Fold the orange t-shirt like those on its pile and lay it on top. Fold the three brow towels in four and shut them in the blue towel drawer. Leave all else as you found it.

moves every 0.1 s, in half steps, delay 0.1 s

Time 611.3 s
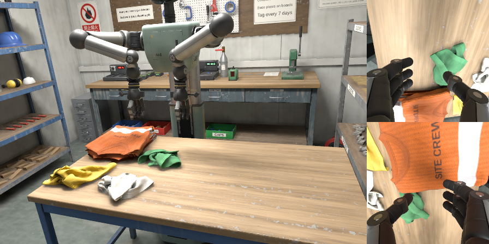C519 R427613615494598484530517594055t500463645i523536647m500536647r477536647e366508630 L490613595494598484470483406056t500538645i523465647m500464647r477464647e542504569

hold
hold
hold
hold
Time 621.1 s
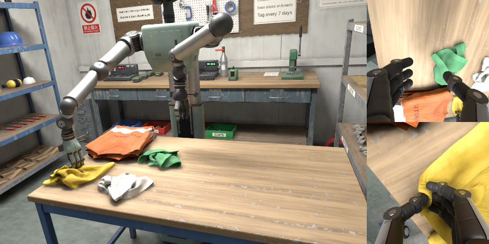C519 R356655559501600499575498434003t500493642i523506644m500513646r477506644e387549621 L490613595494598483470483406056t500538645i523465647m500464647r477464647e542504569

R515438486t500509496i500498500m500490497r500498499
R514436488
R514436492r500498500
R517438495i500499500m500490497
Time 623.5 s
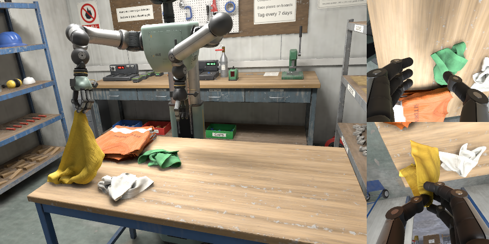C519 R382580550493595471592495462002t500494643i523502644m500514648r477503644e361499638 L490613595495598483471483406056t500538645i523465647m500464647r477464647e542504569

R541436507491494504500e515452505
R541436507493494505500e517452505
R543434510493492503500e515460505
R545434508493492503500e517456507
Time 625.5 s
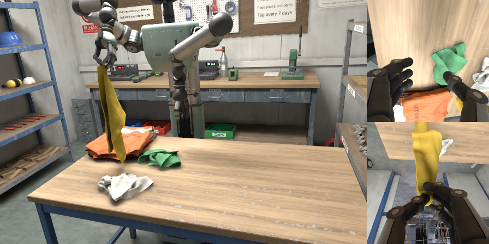C519 R413535554492585448599500483002t500495643i523501643m500514648r477502644e372468648 L490613595494598483471483406056t500538645i523465647m500464647r477464647e542504569

Rr500497499
hold
hold
Ri500499500
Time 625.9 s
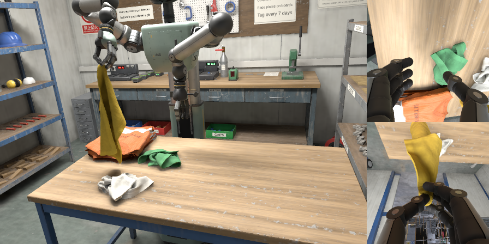C519 R413535554492585448599500483002t500495643i523501643m500514648r477502644e372468648 L490613595494598483471482406056t500538645i523465647m500464647r477464647e542504569

hold
hold
hold
hold
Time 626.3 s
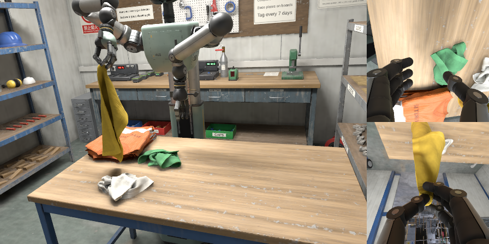C519 R413536554492585448599500483002t500495643i523500643m500514648r477501644e372468648 L490613595494598483470482406056t500538645i523465647m500464647r477464647e542504569

hold
hold
hold
hold
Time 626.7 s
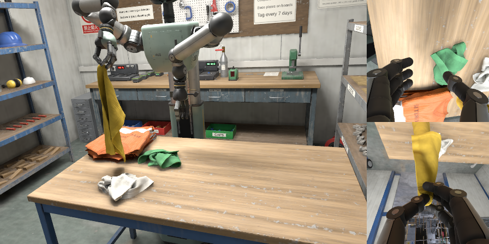C519 R413536554492585448599500483002t500495643i523500643m500514648r477502644e372468648 L490613595494598483470482406056t500538645i523465647m500464647r477464647e542504569

hold
hold
hold
hold
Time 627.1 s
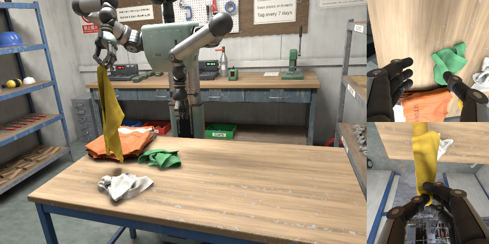C519 R413535554492585448599500483002t500495643i523500643m500514648r477502644e372468648 L490613595494598483470482406056t500538645i523465647m500464647r477464647e542504569

hold
hold
hold
hold
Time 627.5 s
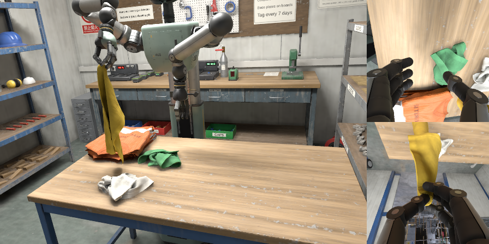C519 R413535554492585448599500483002t500495643i523500643m500514648r477502644e372468648 L490613595494598483471482406056t500538645i523465647m500464647r477464647e542504569

hold
hold
hold
hold
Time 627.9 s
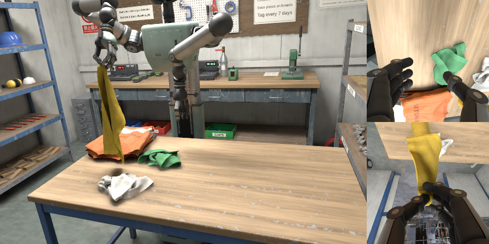C519 R413535554492585448599500483002t500495643i523500643m500514648r477502644e372468648 L490613595494598483471482406056t500538645i523465647m500464647r477464647e542504569

hold
hold
hold
hold
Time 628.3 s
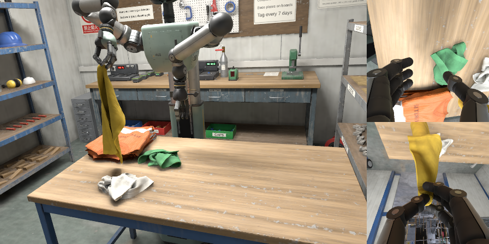C519 R413535554492585448599500483002t500495643i523500643m500514648r477502644e372468648 L490613595494598483471482406056t500538645i523465647m500464647r477464647e542504569

hold
hold
hold
hold
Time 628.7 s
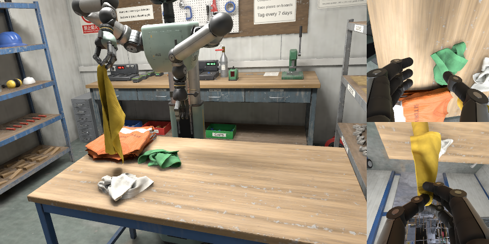C519 R413535554492585448599500483002t500495643i523500643m500514648r477502644e372468648 L490613595494598483471482406056t500538645i523465647m500464647r477464647e542504569

hold
hold
hold
hold
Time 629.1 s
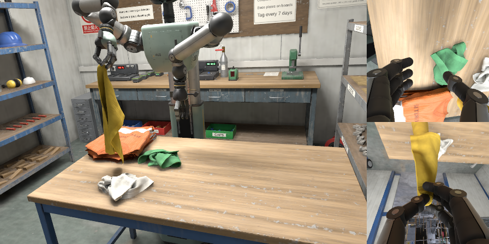C519 R413535554492585448599500483002t500495643i523500643m500514648r477502644e372468648 L490613595494598483470482406056t500538645i523465647m500464647r477464647e542504569

hold
hold
hold
hold
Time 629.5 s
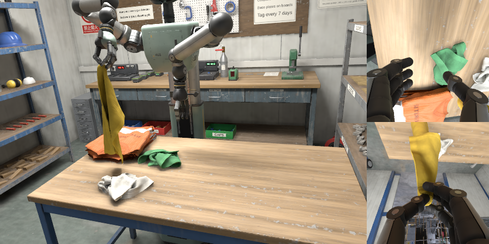C519 R413535554492585448599500483002t500495643i523500643m500514648r477502644e372468648 L490613595494598483471482406056t500538645i523465647m500464647r477464647e542504569

hold
hold
hold
hold
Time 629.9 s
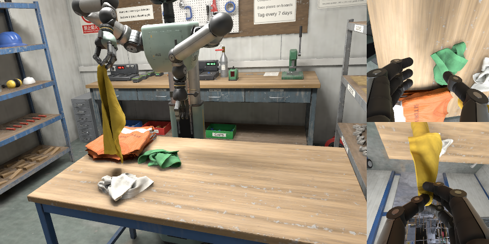C519 R413535554492585448599500483002t500495643i523500643m500514648r477502644e372468648 L490613595494598483471482406056t500538645i523465647m500464647r477464647e542504569

hold
hold
hold
hold
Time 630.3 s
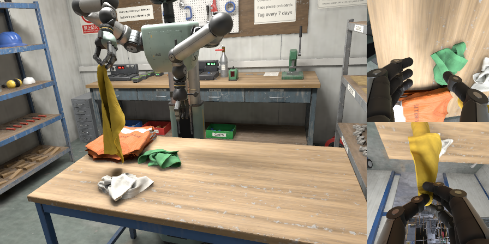C519 R413535554492585448599500483002t500495643i523500643m500514648r477502644e372468648 L490613595494598483471482406056t500538645i523465647m500464647r477464647e542504569

hold
hold
hold
hold
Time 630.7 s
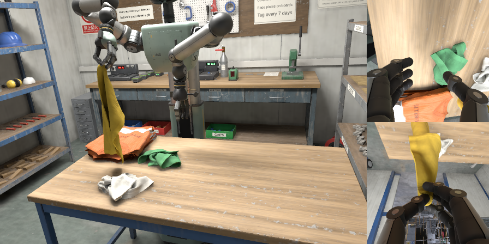C519 R413535554492585448599500483002t500495643i523500643m500514648r477502644e372468648 L490613595494598483471482406056t500538645i523465647m500464647r477464647e542504569

hold
hold
hold
hold
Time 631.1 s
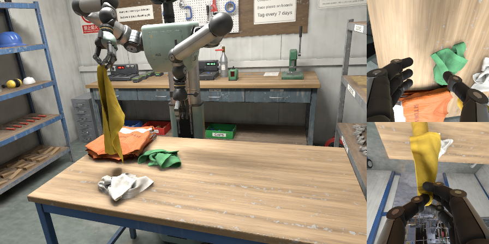C519 R413535554492585448599500483002t500495643i523500643m500514648r477502644e372468648 L490613595494598483471482406056t500538645i523465647m500464647r477464647e542504569

hold
R508492499498498502500 L515494486502500500500t500499500m500501500r500501500
R515488495496496501500 L532488467504498499500i500501500
R524482492496496501500 L547482452506498499500
R528480489496498501500 L555480443506498499500t500498500m500502500r500501500
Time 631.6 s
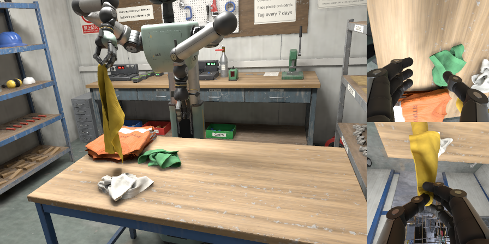C519 R414534554492584446599500485002t500495643i523500643m500514648r477502644e372467648 L493612592495599485471484406055t500537645i523465647m500465647r477465647e550503570

R531478487496498501500 L563476432505498497500t500496499i500502499r500502499
R531476487494498501500 L568474427505498497500t500498500r500502500
R531474487494496501500 L571472423505498497500t500497499i500502499m500502499e588492542
R531474485 L571472423504498499500t500499500i500501500m500501500r500501500e576494542
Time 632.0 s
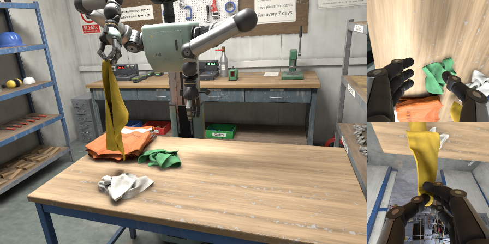C519 R420530550492582444599500487002t500495643i523500643m500514648r477501644e376466646 L506607578496599489472489405051t500535645i523467646m500466647r477466646e572502577

R533474486496498499500m500484494 L571470421504498499500m500501500e562494540
R533474486494496501500 L573472422505498497500t500499500m500501500r500502500
R531476487494496501500e526488491 L568472425505498497500t500497500i500501500m500502500
R528476489 L561474432505498497500t500499500
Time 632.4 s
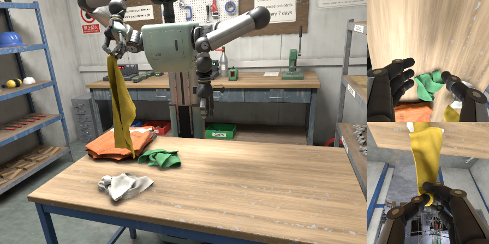C519 R428525547493580441599500489001t500495643i523500643m500514648r477501644e382464643 L522601560497600493473493404049t500534645i523468646m500467647r477467647e587501586

R524480490496498499500 L556476439505498497500t500497500i500502500r500501500
R522482492494496501500 L548480446505498497500t500499500m500501500r500501500
R515486495494496501500 L538484458505498497500
R511488498 L526486470
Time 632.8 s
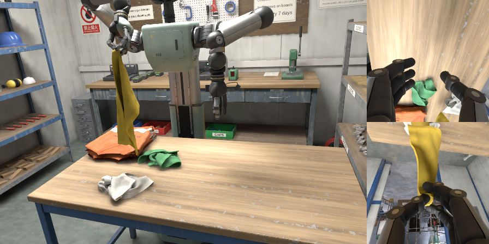C519 R434521543494578438600500491001t500495643i523500643m500514648r477501644e386461642 L534597546499600498475498403046t500532645i523469646m500469647r477469647e590500589

R504492501496498499500 L513490486502500498500
hold
L499498504
hold
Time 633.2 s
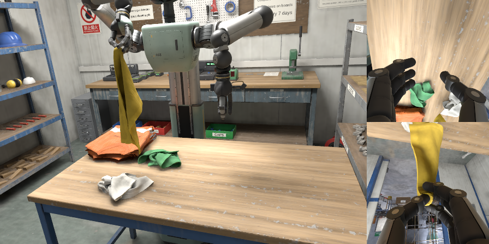C519 R436519542495576436600500493001t500495643i523500643m500514648r477501644e387461642 L538595542500600500475500403045t500532645i523469646m500469647r477469647e590500588

hold
hold
R499500504
R497500506
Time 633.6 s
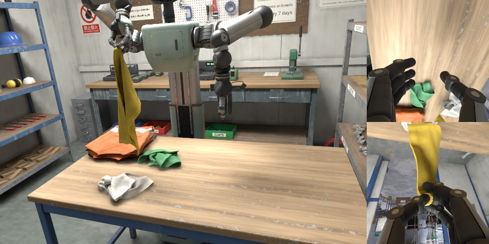C519 R436519542495576436600500493001t500495643i523500643m500514648r477501644e387461642 L538595542500600500475500403045t500532645i523469646m500469647r477469647e590500588

hold
hold
hold
hold
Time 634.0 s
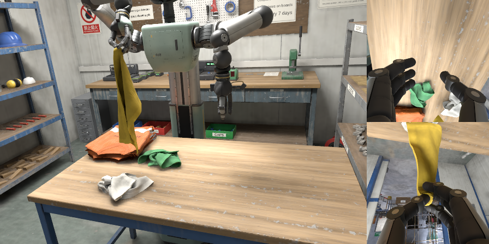C519 R435519543495577436600500493001t500495643i523500643m500514648r477501644e386461642 L538595542500600500475500403045t500532645i523469646m500469647r477469647e590500588

B500502500
B500509500
R499498504 B500518500
B499528500
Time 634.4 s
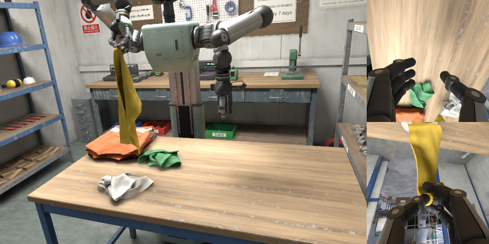C519 R436519542496576436600500493001t500495643i523500643m500514648r477501644e388461641 L539595542500600500475500403045t500532645i523469646m500469647r477469647e591500588

B499536501
B499543501
B499550501
B498555501
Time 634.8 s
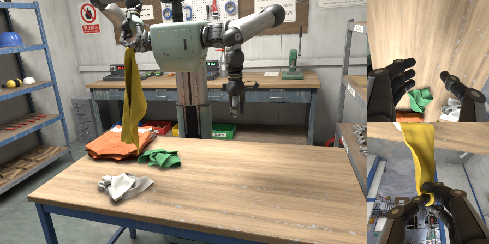C519 R450519538496576436600500493001t500495643i523500643m500514648r477501644e402461636 L554595537500600500475500403045t500532645i523469646m500469647r477469647e605500584

B498558501
B498560501
B498561501
B498560501
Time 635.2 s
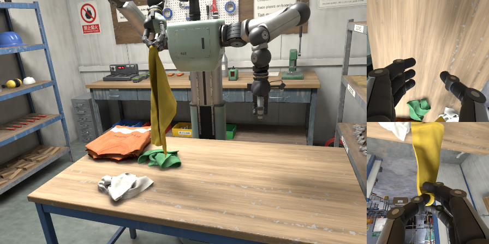C519 R475519530496577436600500493001t500495643i523500643m500514648r477501644e426461629 L578595530500600500475500403045t500532645i523469646m500469647r477469647e629500577

B499557501
B499554501
B499548501
B499542501
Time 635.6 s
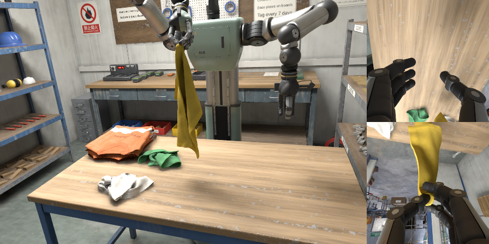C519 R500519522496577436600500493001t500495643i523500643m500514648r477501644e450461621 L603596522500600500476500403045t500532645i523469646m500469647r477469647e653500569

R495498507500500500500 B499534501
B499525500
B499516500
hold
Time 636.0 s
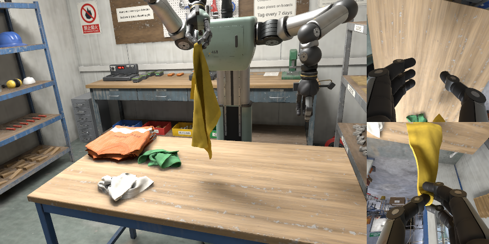C519 R515519517496577436600500494001t500495643i523500643m500514648r477501644e464461616 L618596518500600500476500403045t500532645i523469646m500469647r477469647e668500565

hold
hold
hold
R504498501
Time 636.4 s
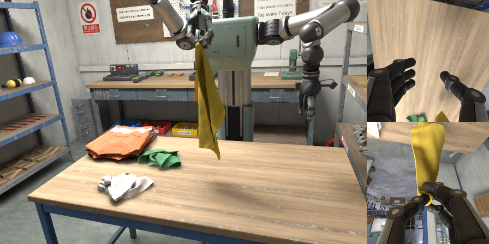C519 R515519518496577436600500494001t500495643i523500643m500514648r477501644e466461616 L619595518500600500476500403045t500532645i523469646m500469647r477469647e670500564

hold
hold
hold
hold
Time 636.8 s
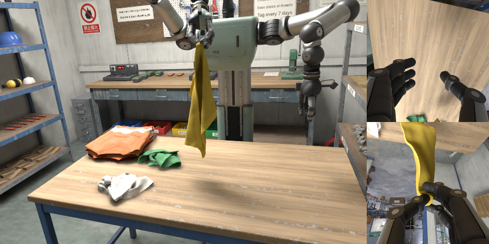C519 R517519517496577436600500494001t500495643i523500643m500514648r477501644e467461616 L620596517500600500476500403045t500532645i523469646m500469647r477469647e670500565

hold
hold
hold
hold
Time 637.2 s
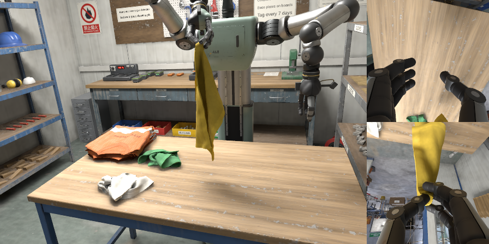C519 R516519517496577436600500494001t500495643i523500643m500514648r477501644e466461616 L619595518500600500476500403045t500532645i523469646m500469647r477469647e670500565

hold
hold
hold
hold
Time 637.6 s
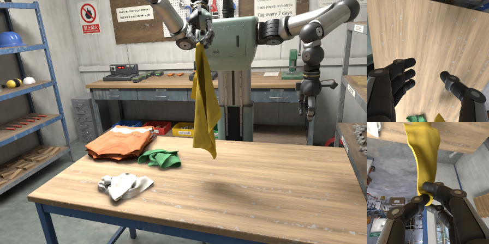C519 R516519517496577436600500494001t500495643i523500643m500514648r477501644e467461616 L619595518500600500476500403045t500532645i523469646m500469647r477469647e670500565

hold
hold
hold
hold
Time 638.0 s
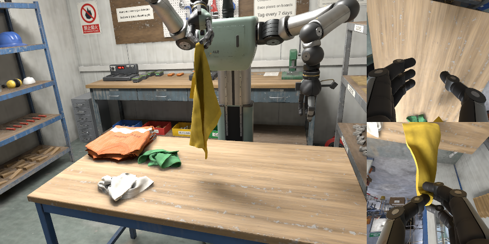C519 R516519517496577436600500494001t500495643i523500643m500514648r477501644e467461616 L619595518500600500476500403045t500532645i523469646m500469647r477469647e670500565

hold
hold
hold
hold
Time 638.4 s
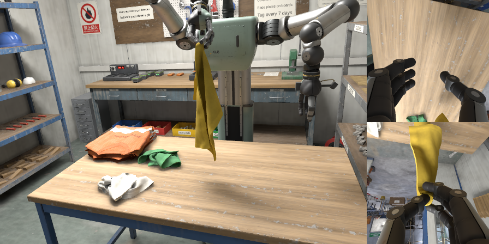C519 R516519517496577436600500494001t500495643i523500643m500514648r477501644e467461616 L619595518500600500476500403045t500532645i523469646m500469647r477469647e670500565

hold
hold
hold
hold
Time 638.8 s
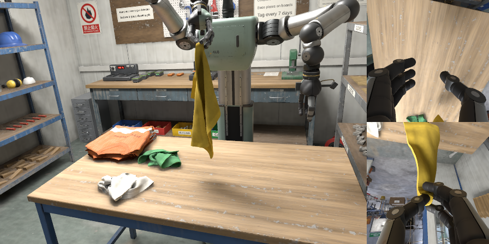C519 R516519517496577436600500494001t500495643i523500643m500514648r477501644e467461616 L619595518500600500476500403045t500532645i523469646m500469647r477469647e670500565

hold
hold
hold
hold
